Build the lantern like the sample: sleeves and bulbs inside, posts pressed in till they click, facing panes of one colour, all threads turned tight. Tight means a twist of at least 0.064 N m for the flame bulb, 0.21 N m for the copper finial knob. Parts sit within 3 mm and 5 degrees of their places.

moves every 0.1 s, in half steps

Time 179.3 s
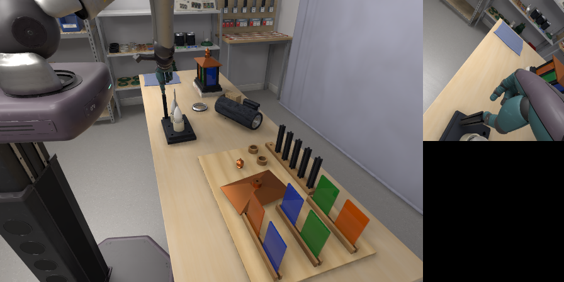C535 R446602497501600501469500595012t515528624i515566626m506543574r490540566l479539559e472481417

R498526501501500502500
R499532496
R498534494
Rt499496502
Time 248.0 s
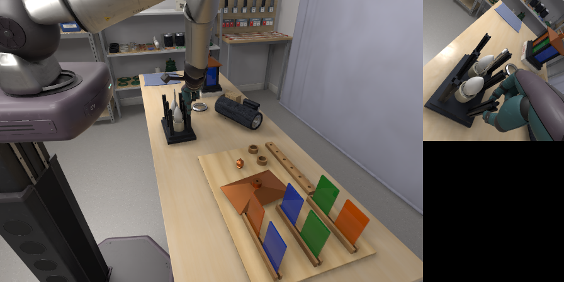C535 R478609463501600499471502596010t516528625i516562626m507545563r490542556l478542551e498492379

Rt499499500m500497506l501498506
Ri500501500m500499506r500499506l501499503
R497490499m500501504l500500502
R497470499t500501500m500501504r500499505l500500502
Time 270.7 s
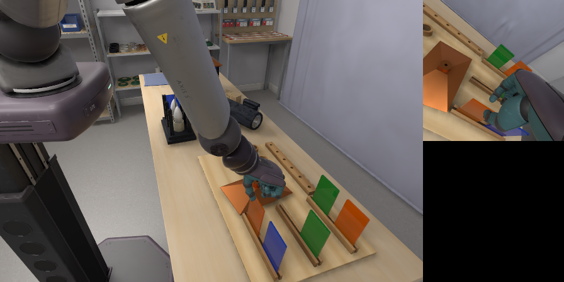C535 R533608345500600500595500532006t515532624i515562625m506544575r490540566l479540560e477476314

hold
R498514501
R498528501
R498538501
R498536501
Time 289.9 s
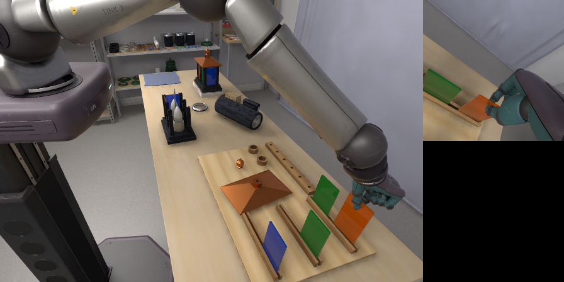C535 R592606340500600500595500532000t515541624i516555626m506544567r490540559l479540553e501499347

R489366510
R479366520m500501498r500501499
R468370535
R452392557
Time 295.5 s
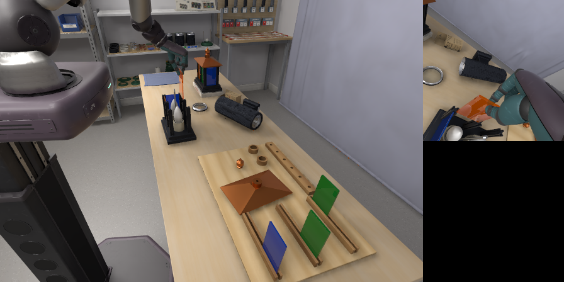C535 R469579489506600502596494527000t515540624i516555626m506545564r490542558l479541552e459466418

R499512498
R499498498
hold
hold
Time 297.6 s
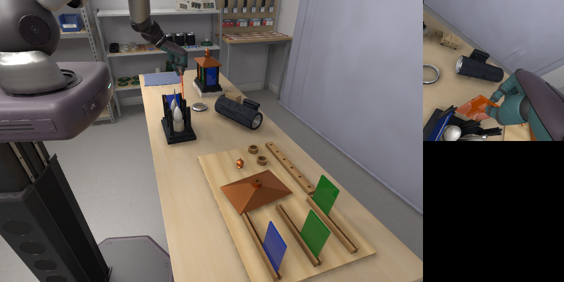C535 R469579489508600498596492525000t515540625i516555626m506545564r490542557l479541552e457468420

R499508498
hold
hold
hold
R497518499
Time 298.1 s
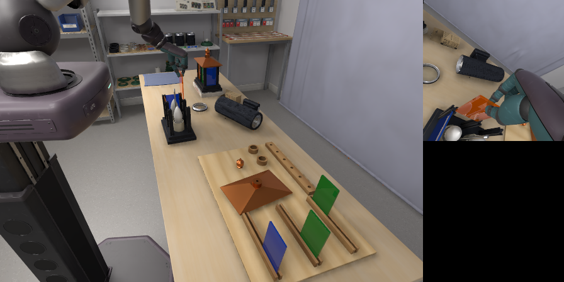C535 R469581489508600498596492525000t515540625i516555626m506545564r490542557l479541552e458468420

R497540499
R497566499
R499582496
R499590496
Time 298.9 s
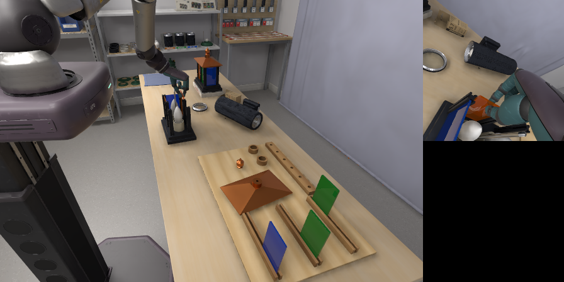C535 R469605489508600498596493525000t515540625i516554626m506545564r490542557l479541552e459484430

R497532497
R497518499
hold
hold
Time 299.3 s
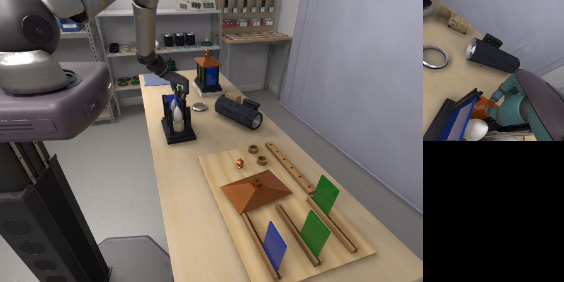C535 R469608489508600498596493525000t515540625i516554626m506545564r490542557l479541552e459488431

hold
Rt501506498i501494498
Rt500502499i500498499
R499498496t500499500i500501500
Rt500497500i499503500
Rt500495500i499505500
R499498498t500492500i499508500m500500502r500498503l500498502
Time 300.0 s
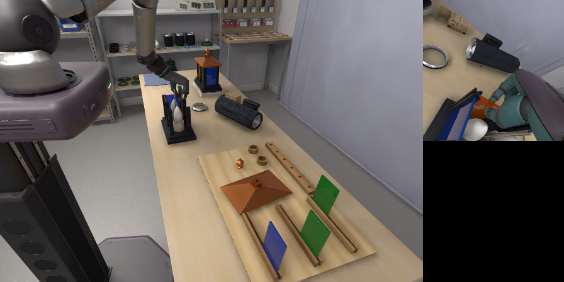C535 R469608489508600498596492525001t515536625i516558626m506545564r490542557l479541552e459488431

Rt500494500i499505500m500497505r501497504l501498503
Rt500497500i500502500m500499504r500499506l500499505
R499496498r500500505
R499478498500498500500m500500502l500500503
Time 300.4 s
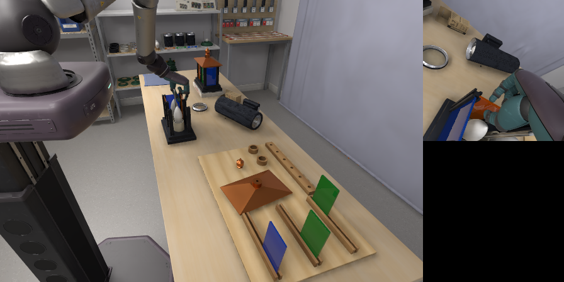C535 R469608489508600498596492525007t515531625i516562626m507544568r490540564l478539558e459488431

R503454497m500500502r500500502
R518426490m500500502r500500502l501500502
R538410482500496500500m500500502
R572424469501492502500m500500502
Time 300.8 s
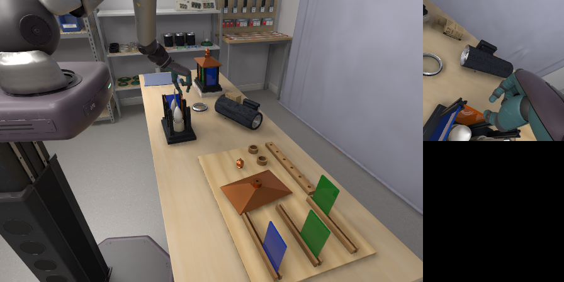C535 R473596488508600498596492527006t515531625i516562626m507543571r490540566l479539560e460480426

R601450456501490502500m500500502
R623476445501488502500m500500502
R628490441501488502500m500500502
R626498435501488502500
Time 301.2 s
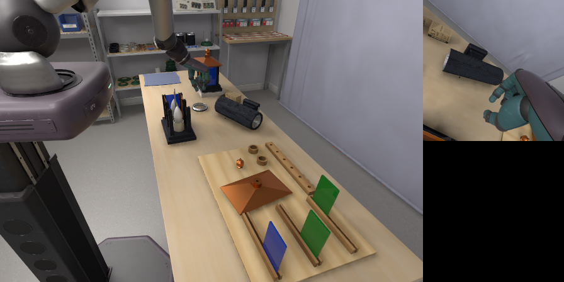C535 R493592479507600499594494534006t515531625i516562626m507543573r490540566l479539560e468473415

R624500431501488502500
R623500428501488502500
R622500424501488502500
R619500421500490500500
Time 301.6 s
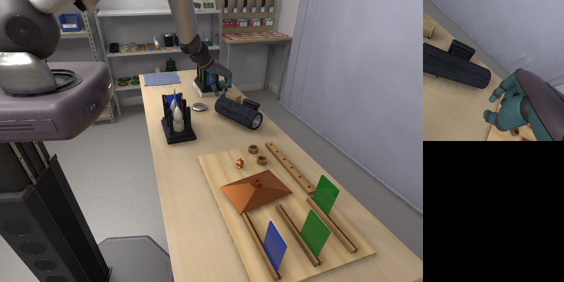C535 R514593467506600499592495540006t515531625i516562626m507543574r490540566l479539560e476471404

R617500417500490500500
R614500414501492502500
R612500408501492502500
R607500406501494502500
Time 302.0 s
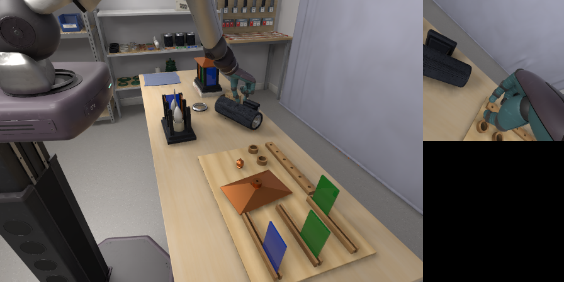C535 R533593453505600499589496544006t515531625i516562626m507543574r490540566l479539560e483471394

R603500401501494502500
R600500398
R596500393
R590500388500498500500
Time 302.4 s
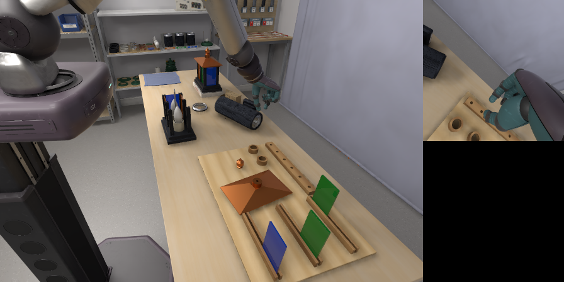C535 R551594436504600500588497547006t515531625i516562626m507543574r490540566l479539560e487472384

R587500385501498502500
R580502383501500502500
R577502380501502502500
R571500376501504502500
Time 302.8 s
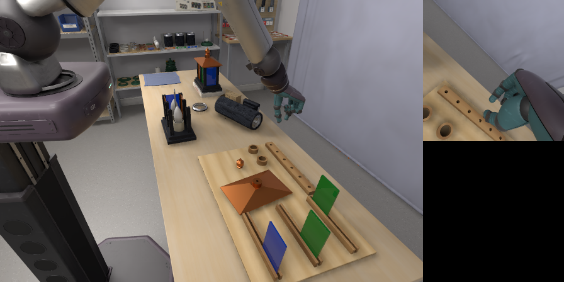C535 R565594417502600500589498546006t515531625i516562626m507543574r490540566l479539560e491474376

R568500373501506502500
R561500371501508502500
R556500368501508502500e517520456
R551500366500510500500e515520457
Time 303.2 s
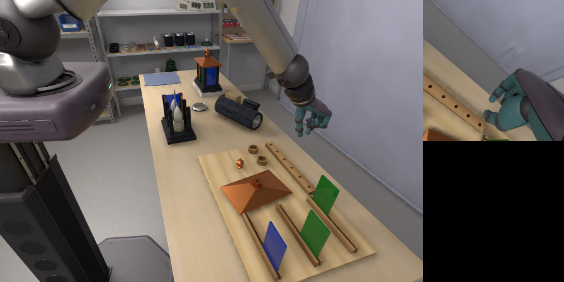C535 R575594395501600500590499543006t515531625i516562626m507543574r490540566l479539560e493476368

R548502363500512500500
R541504363500514500500
R536512365501514502500
R527536383501512502500
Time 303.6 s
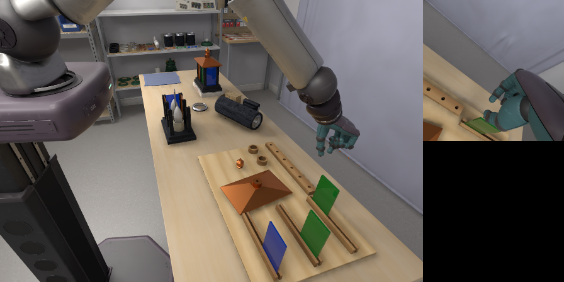C535 R583596372500600500593500536006t515531625i516562626m507543574r490540566l479539560e496480360

R518560407501510502500
R511566441500508500500
R504556469
R501534489
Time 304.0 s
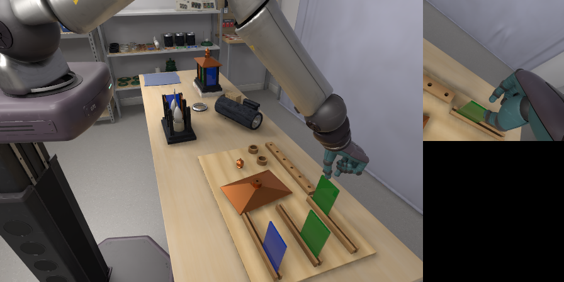C535 R585606363500600501595500532006t515531625i516562626m507543574r490540566l479539560e499489353

hold
R497504499
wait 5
R498498501
hold
hold
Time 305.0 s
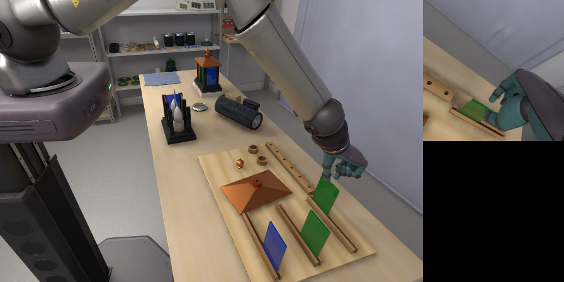C535 R585608362500600500595500532006t515531625i516562626m507543574r490540566l479539560e499491352

R496514501
R496528501
R496538501
R498536501
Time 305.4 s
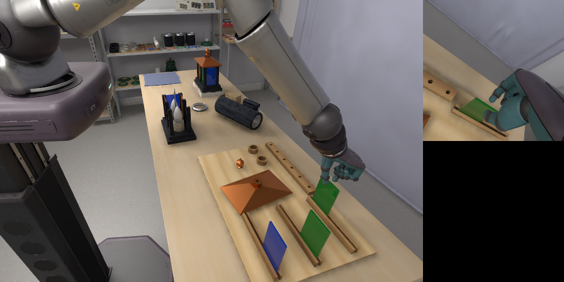C535 R585611363500600500595500532006t515531625i516562626m507543574r490540566l479539560e500494351

R498524501
R497512499
hold
Rt500506500i500494500
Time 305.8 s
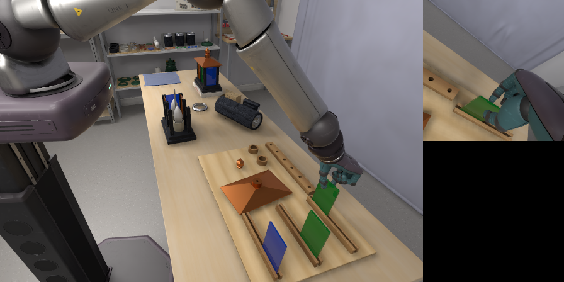C535 R585614363500600500595500532006t515531625i516562626m507543574r490540566l479539560e501496350

hold
Rt500506500i501494500
Rt500506500i501494500
Rt500505500i501494500
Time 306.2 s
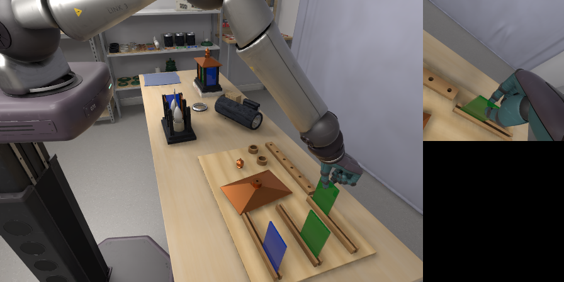C535 R585614363500600500595500532000t515538625i516556626m507543574r490540566l479539560e501496350

Rt500502499i500496499
Rt501506497i501493497m500500499r500500498l500500499
Rt501508497i501492497m500500497r500500497l500500497
Rt501509497
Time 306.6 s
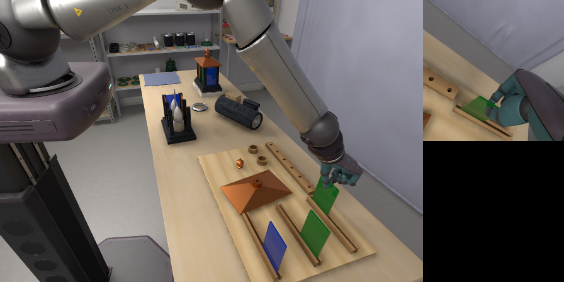C535 R585615363500600500595500532000t515539624i516554626m507543573r490540565l479539559e501497350

Rm500500497r500500497l501500497
Rm500500497r500500497
R497488499m500500497l501501498
R498468501m500500497r500500497l500500498
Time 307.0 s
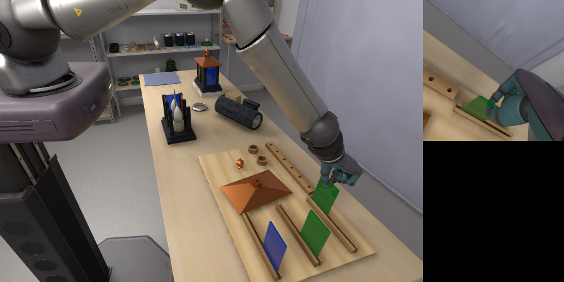C535 R585614363500600500595500532000t515539624i516554626m507543569r490540561l479540555e501496350

R491438505498502501500e487448530
R481408513500506500500m500500497r500501498l500501498e476418540
R458400531500514500500
R431412551500522500500
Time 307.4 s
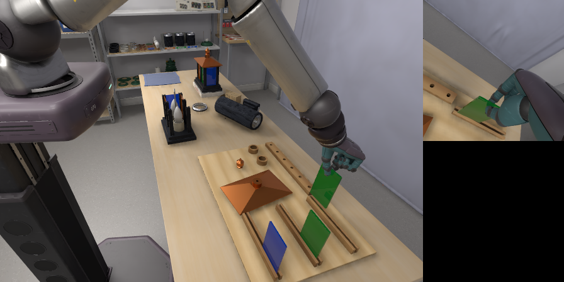C535 R582602365500600500596500529000t515539624i516554626m507544565r490541559l479541553e497484354

R408436570500528500500i501492497m500501499r500501499l500501499
R395454581500530500500
R389464583500530500500
R388468585500526500500
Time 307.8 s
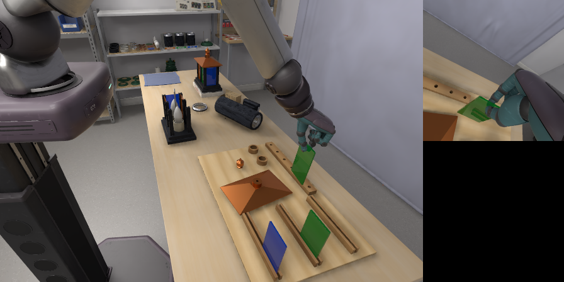C535 R567592378501600500599499512000t515539624i516554626m507544564r490542558l478541552e489470353

R388470585500524500500
R388470587500522500500
R388470587500518500500e472460541
R390470585500516500500e471462544
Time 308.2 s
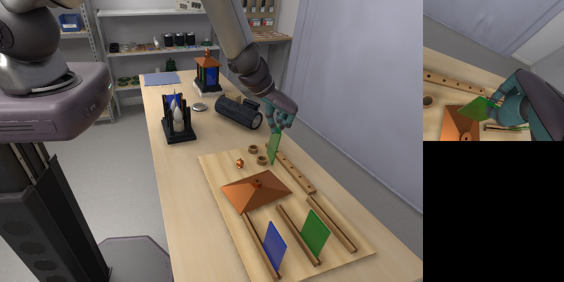C535 R548587393501600500600499498000t515539624i516554626m507545564r490542558l478542552e484462357

R390470585500512500500e471466546
R390470585500510500500
R390468585
R390470585500504500500
